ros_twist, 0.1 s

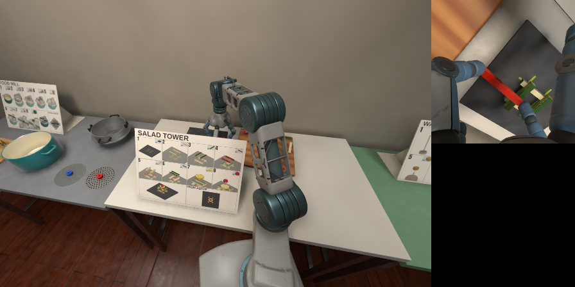R 650 61 84, 0 0 -100, 38 93 0, 79, tips 0 -49 157, 115 0 146, 0 49 157, -107 0 150. Base. Camera 21 154 670, 70 -8 -71, -12 -99 0

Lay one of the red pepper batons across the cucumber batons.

twist: {linear: {x: 0.038, y: 0.204, z: -0.010}, angular: {x: -0.01, y: 0.01, z: 0.21}}
gripper: {position: 0.065}
thumb: {thumb_x: 0.000, thumb_y: 0.000, thumb_z: 0.000}
index: {index_x: 0.000, index_y: 0.000, index_z: 0.000}
middle: {middle_x: 0.000, middle_y: 0.000, middle_z: 0.000}
ring: {ring_x: 0.000, ring_y: 0.000, ring_z: 0.000}
cmd_vel: {linear: {x: 0.000, y: 0.000}, angular: {z: 0.00}}
